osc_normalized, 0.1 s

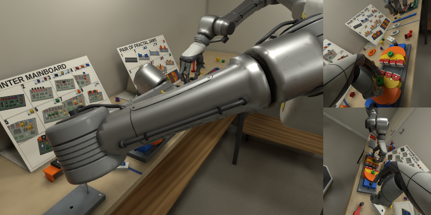R 499 -198 183, 0 0 -100, 34 94 0, 34, tips 14 25 134, 25 76 135, 7 76 135, -11 44 71. L 539 62 87, -2 0 -100, -76 65 1, 33, tips 15 -26 134, 26 -75 135, 7 -76 135, -11 -43 71. Base. Camera 98 682 533, 47 -76 -45, -85 -53 0

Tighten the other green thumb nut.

[0.000, 0.000, 0.000, 0.000, 0.000, 0.000, 0.34, 0.000, 0.000, 0.000, 0.000, 0.000, 0.000, 0.000, 0.000, 0.000, 0.000, 0.000, 0.000, 0.004, 0.001, -0.010, -0.003, -0.007, 0.301, 0.53, 0.003, -0.009, 0.000, 0.000, 0.010, 0.000, 0.000, 0.012, 0.000, 0.000, 0.000, 0.000, 0.000, 0.000, 0.000]
